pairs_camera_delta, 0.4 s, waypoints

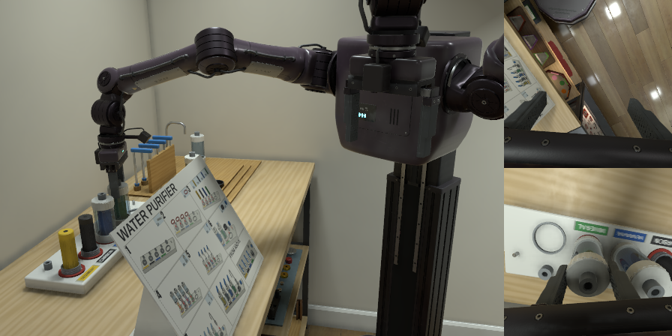R -358 58 1255, 3 95 31, 4 31 -95, 52. L 197 -41 692, 2 95 32, 68 22 -70, 110. Base. Camera 1363, -2 -95 -32

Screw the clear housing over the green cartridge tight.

R: position x=+0 y=-1 z=+2 rotation rx=+1.7 ry=+49.0 rz=+16.3 grip=-10 | L: position x=+0 y=+0 z=+0 rotation rx=+0.0 ry=+0.0 rz=-0.1 | base forward=+0 left=+0 turn_left=+0.0
